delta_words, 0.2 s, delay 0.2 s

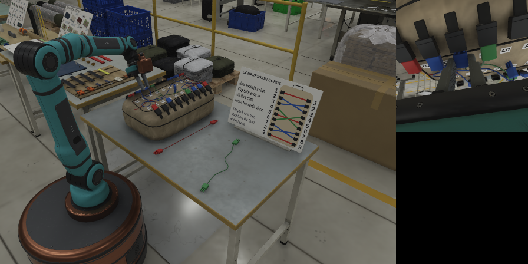R -274 699 1444, 39 85 -36, 69 -1 73, 22. Camera 884, 0 56 83, 100 0 0

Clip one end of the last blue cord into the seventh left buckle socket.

R left 5 down 5 away 4 tipaway 0 open 12
